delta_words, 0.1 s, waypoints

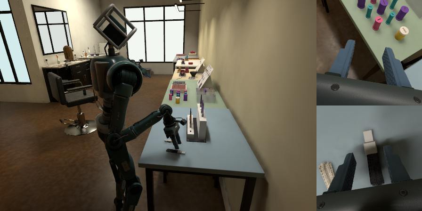R 98 565 865, 32 94 -11, -34 0 -94, 44. L -102 352 1688, 58 62 53, 68 0 -74, 44. Base. Camera 619, -1 36 93, 100 2 0

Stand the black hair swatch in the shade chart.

R down 12 tipaway 1 cw 1 L left 1 tipaway 0 B500500500
